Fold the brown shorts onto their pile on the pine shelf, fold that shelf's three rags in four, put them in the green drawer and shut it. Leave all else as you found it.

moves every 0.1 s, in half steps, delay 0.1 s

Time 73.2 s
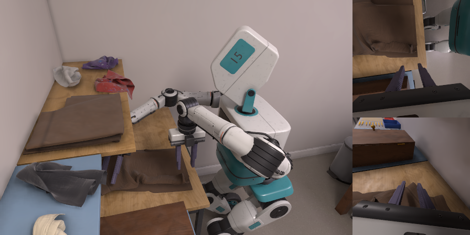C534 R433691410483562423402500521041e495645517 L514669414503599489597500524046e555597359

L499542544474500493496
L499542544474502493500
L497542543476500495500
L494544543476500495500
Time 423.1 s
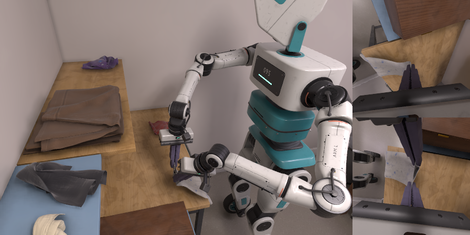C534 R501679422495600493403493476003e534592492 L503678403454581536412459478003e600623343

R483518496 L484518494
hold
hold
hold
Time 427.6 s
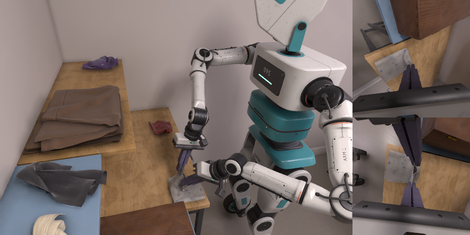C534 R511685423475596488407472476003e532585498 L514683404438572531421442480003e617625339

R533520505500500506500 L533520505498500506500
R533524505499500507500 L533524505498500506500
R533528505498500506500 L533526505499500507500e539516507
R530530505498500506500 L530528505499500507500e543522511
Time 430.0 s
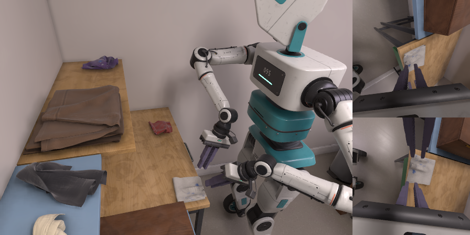C534 R534684433468593482409465477021e530583505 L540682405446577533416450479020e636625338

R501500498501500498500 L500500500501500498500
L500500500
hold
hold
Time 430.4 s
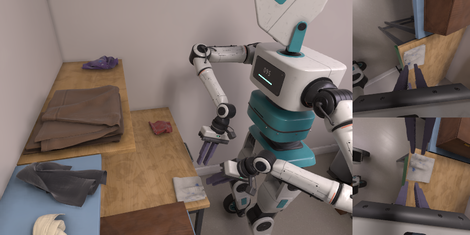C534 R534684433469594483409466477021e530583505 L540682405447578534415452478020e636625338

hold
R484484515503500500500 L494492500497512503500
R469468529506502500500 L487484502492522506503
R464462535506502500500 L485480502491526508500
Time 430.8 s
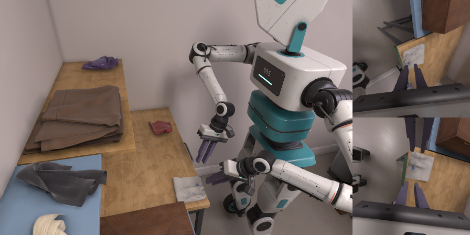C534 R531680436469594485409466477021e529580508 L539680406448578536415449487020e634623337

R467464535506502500500 L487482502492526506504
R465462534506502500500 L486482501492526506500
R465462534507502498500 L486482504492526506500
R467462535507502498500 L486484504493526508500
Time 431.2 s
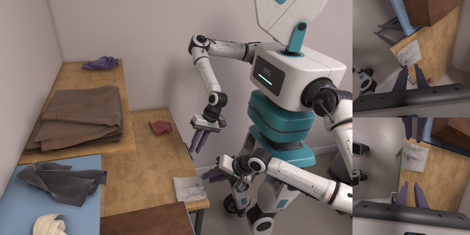C534 R523672444470595489408468477021e529574516 L536676406452578541417445507024e630621336

R467464535506502500503 L487484502493526508500
R465462534506502500500 L487484502492524506500
R467462535506502500500 L488484505492524506504
R468462533506502500500 L488486505492526506500
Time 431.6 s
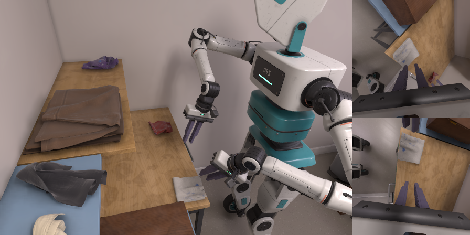C534 R516663452470595494408470477024e530569524 L533673407456578545423442526024e626621336

R468462533507502498500 L489488504492526506505
R467462535507502498500 L489488504493526508500
R468460533506502500500 L489488504493526508500
R470460535506502500500e510474522 L489490504492524506500
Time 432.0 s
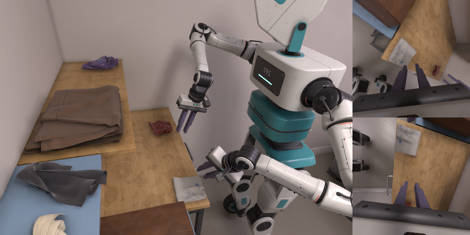C534 R510656458471596498407472477024e531565529 L530670408461578549432440542029e622622337

R468460533507502501500 L488490505492524506500
R468460533 L488490505494524510500
R468460533504502501500 L488490505497524513503
R470458535506502502500 L488490505498522514500
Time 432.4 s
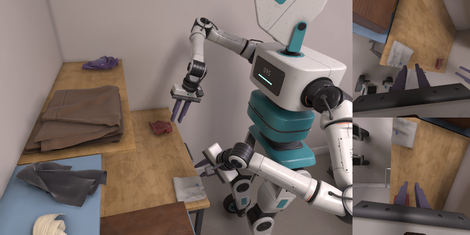C534 R502646467471596502407472477024e533560536 L528668409466578552448438558029e617623338

R471456533505502504500 L488492505498522517504
R472456532505502504500 L486490507498522517500
R472454532505502504500 L486490509498522514500
R471454533505502504500 L486490509498522514500
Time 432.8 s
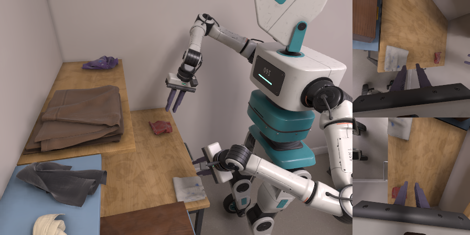C534 R496636474468595506407470477024e536556541 L525666411466574557466433567033e615624339

R471454533506502502500 L488492508498522517500
R472454532506500502500 L488492508498522517500
R472454532505502504500 L488492508500522516503
R471454533505502504500 L488492508498522514500
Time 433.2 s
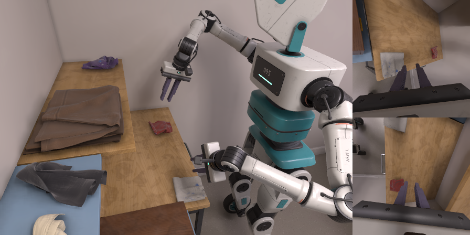C534 R490626481466594509408469477024e538553545 L522664412467571562487431571033e612625340

R471456533505502504500 L489492509497522516504
R473458535505502504500 L489494509498522517500
R473458535505502504500e513482509 L489494509498522517505
R471458533 L488494511498522514500
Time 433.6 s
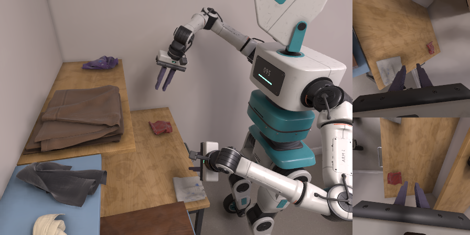C534 R483616489464592513408467477024e541550548 L520662414469568567508432573038e609627342

R470460535506502502500 L488496511498522514500
R469464536505502504500 L491496511498522517500
R469466536505502504500 L491496511498522517500
R467468538506502505500 L489496509498522514500
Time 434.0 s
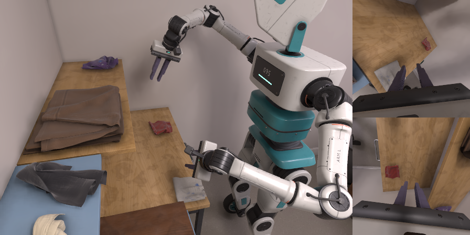C534 R477607497462591516409466477024e542548549 L517661417473565571529435571038e605628344

R464470538506502505500 L491498511498522514503
R463470539505504507500 L489500509497518519500
R462468541506504508500 L488500511499516523500
R462468541506502508500 L488498511499514523500
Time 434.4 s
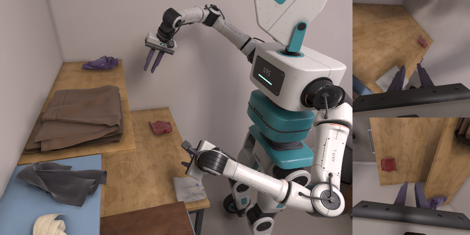C534 R469601505459589521410463478024e543548550 L515661419475563574548442566041e602630347

R460470540508502507500 L488498511499514523500
R459472544508504507500 L488500511497514524500
R460474542506504508500 L488500511497514524500
R459476544506504508500 L488500511497514521500
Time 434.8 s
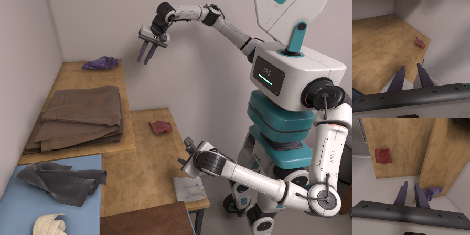C534 R460594515455585526411460478024e543547550 L512661422472559576564453560041e602632348

R459478544506504508500 L487498512497514521500
R459482544506502508500 L488498514499516523500
R461488545506502508500 L490500512499516523500
R461492548506504508500 L490500512499514523500
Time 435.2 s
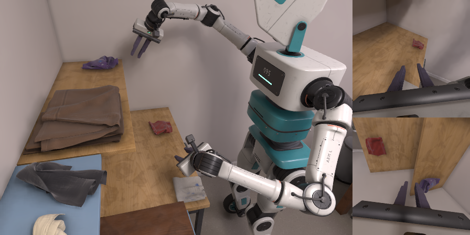C534 R451590525451581531413456478024e543548549 L510661424472555578578466552041e600634351

R462498547505504507500e497502497 L488500514497514524500
R462500547503502505500 L488500514497514524500
R463500545503502505500 L490500515499514523500
R464504548505502504500 L490500515499514523500
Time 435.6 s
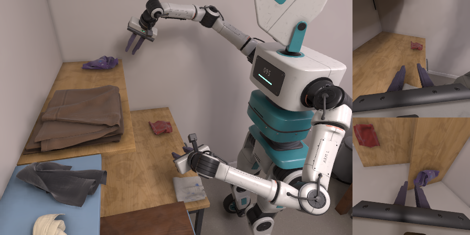C534 R443590535448578534414453479024e542550549 L507661427471551581588482544041e599636354

R462508549505502504500 L491502513497514521500
R464510551505502507500 L493504515497514521500
R466510548505502507500 L491502513497514521500
R479508530502502504500 L495502509498508514500
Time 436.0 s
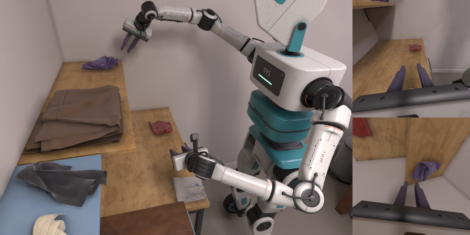C534 R435592546446575538416451479024e540554549 L505661431471548583594498534041e597638356

L497500503
hold
hold
R500500497490506502500
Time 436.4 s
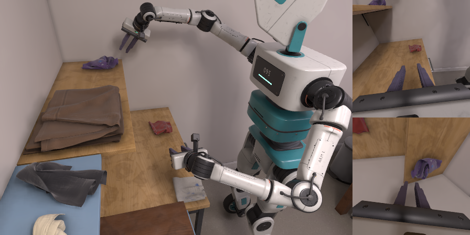C534 R434592547446575538416450479024e539554549 L505661431471547583594500533041e597638357

R500500494480512504500
R501500493478514504500
R499502492478514504500
R499502492476514506500
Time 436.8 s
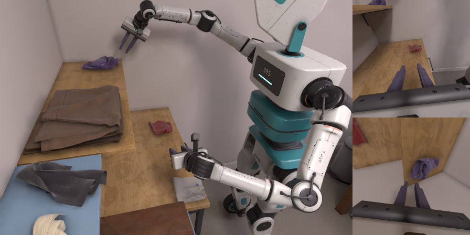C534 R434593546447579531417445496024e539555550 L505661431471547583594500533041e597638357

R499502492478514507500
R497500492479512506500
R497500492478512504500
R497500492476514506500
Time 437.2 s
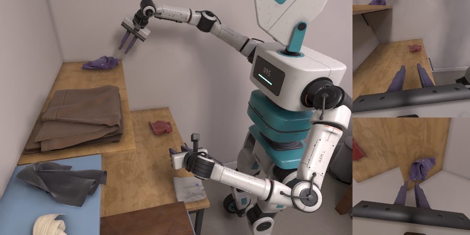C534 R433593544446581524419442511024e539555551 L505661431471547583594500533041e597638357

R497500492476514506500
R498500490478514504500
R498500490479514506500
R495500490478514507500
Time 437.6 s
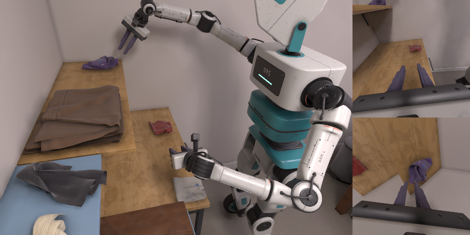C534 R433593542445582515425443532024e540556553 L505661431471547583594500533041e597638357

R495500490476514506500
R495500490478512504500
R495500490479512506500
R497500492479514506500
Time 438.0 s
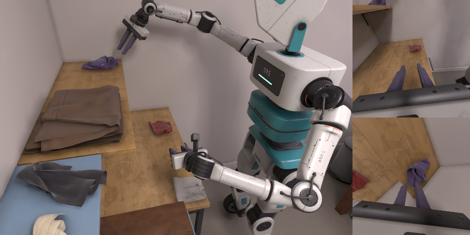C534 R432593540442581507431447549024e540558556 L505661431471547583594500533041e597638357

R497500492476514506500
R496498489476514506500
R495498490478514504500
R495500490478512504500
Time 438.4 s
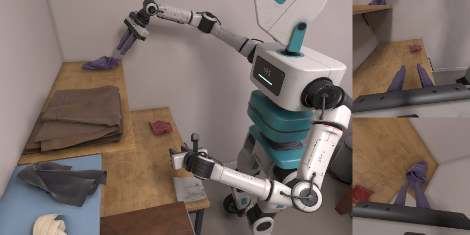C534 R431592538439579499440454565024e541559559 L505661431471547583594500533041e597638357

R492502491478512507500
R494502492478514507500
R494502489478514504500
R494506489478514504500
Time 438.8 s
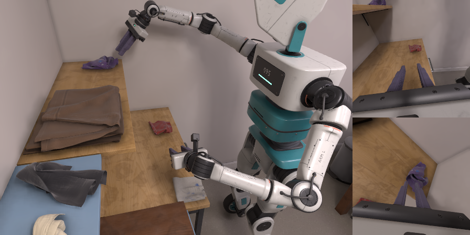C534 R429593536435576492449464578024e543561562 L505661431471547583594500533041e597638357

R494508489478514504500
R492510491476512506500
R491510489478512507500e508506518
R491510489478514507500
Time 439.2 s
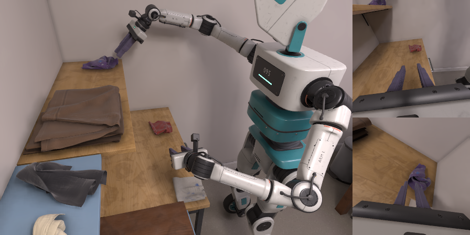C534 R428595534431572487458475587024e543563565 L505661431471547583594500533041e597638357

R491510489478514504500
R491514489478514504500
R491514489478514507500
R491514489478512507500
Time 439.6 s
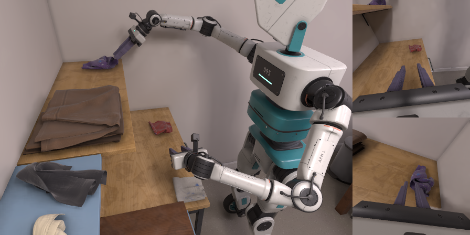C534 R426598531426565483470491595024e545566569 L505661431471547583594500533041e597638357

R492512491479512506500
R494508495487508502500
hold
hold
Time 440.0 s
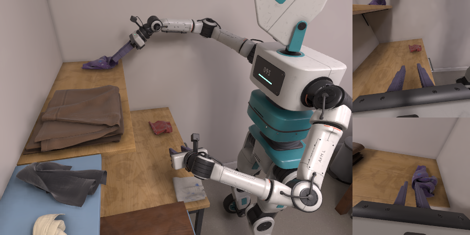C534 R424600530423562481476500597024e545567570 L505661431471547583594500533041e597638357

hold
R499500502493504499500
R496502502486508501500
R493504502485510502500
R492506501485510502497
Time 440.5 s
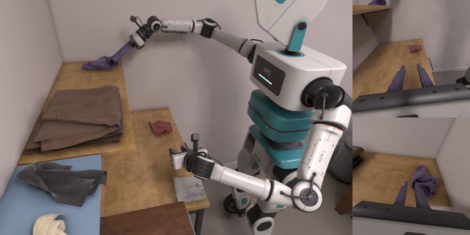C534 R424600530422560480480506598024e545568571 L505661431471547583594500533041e597638357

R490508499484512500497
R487510499484512500500
R486512498485510502500
R484512497485510502500
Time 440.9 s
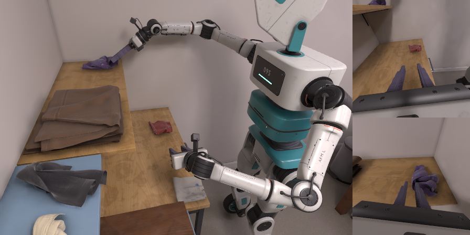C534 R421602530420557480488518598021e545570570 L505661431471547583594500533041e597638357

R481514497489508501500
R476518495492506501500
R465524491
R458528490
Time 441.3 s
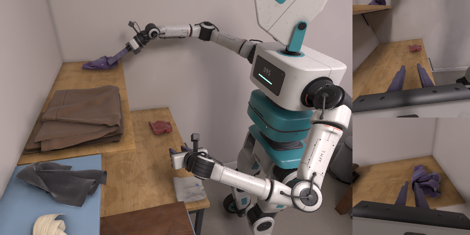C534 R417605529419555480493525596021e543572568 L505661431471547583594500533041e597638357

R471520494
R490506496
hold
hold
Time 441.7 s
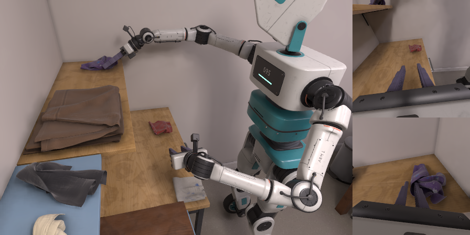C534 R411609527419555479493526596021e538574562 L505661431471547583594500533041e597638357

hold
hold
R497500500500500500497
R493500499500500500493
R490502496
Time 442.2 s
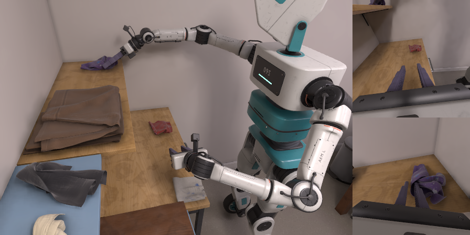C534 R411608527419554480493526596021e538575561 L505661431471547583594500533041e597638357

R491502495
hold
hold
R500500500500500500495
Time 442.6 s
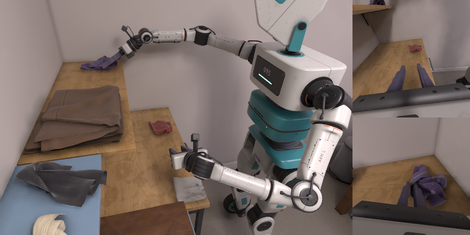C534 R409609527419555480493526596014e537575560 L505661431471547583594500533041e597638357

hold
R500500500500500500495
hold
R500500500
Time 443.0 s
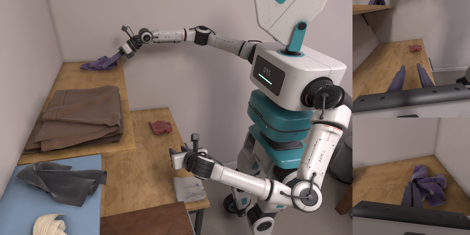C534 R409609527419555480493526596002e537575560 L505661431471547583594500533041e597638357

hold
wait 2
R513466498506492500500
R524432494513484498500
R532422494514482496500
